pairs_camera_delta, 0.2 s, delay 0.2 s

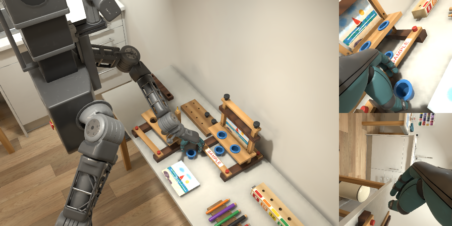R -273 131 1558, 41 -14 90, -87 -34 35, 10, tips 15 34 124, 21 59 125, 4 59 126, -12 60 122. L 107 178 1605, 4 68 74, -100 5 1, 66, tips 15 -7 125, 24 -87 126, 6 -88 125, -10 -40 66. Base. Camera 1366, -3 -68 -73

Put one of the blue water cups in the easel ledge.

R: position x=+0 y=+0 z=+0 grip=-1 thumb thumb_x=-1 thumb_y=+0 thumb_z=+0 index index_x=+0 index_y=+0 index_z=+0 middle middle_x=+0 middle_y=+0 middle_z=+0 ring ring_x=+0 ring_y=+0 ring_z=+0 | L: position x=+0 y=+3 z=+4 rotation rx=+0.0 ry=+0.0 rz=-0.2 grip=+1 thumb thumb_x=+0 thumb_y=+0 thumb_z=+0 index index_x=+0 index_y=-1 index_z=+0 middle middle_x=+0 middle_y=+1 middle_z=+1 ring ring_x=+0 ring_y=+0 ring_z=+0
